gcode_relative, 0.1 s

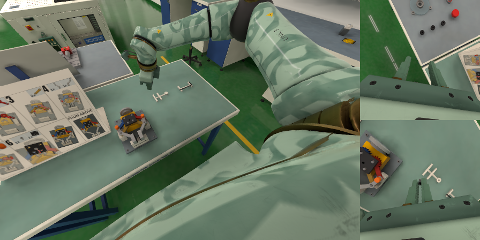R 576 -149 146, 26 4 -97, 80 -57 19, 9. L 279 596 231, 29 36 -89, 79 -61 1, 44. Base. Camera 120 -37 528, 47 -29 -83, -52 -85 0

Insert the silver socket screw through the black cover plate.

T1 G91 G1 X-8.7 Y18.0 Z0.3 A-1.3 B1.6 C5.2 S0.0
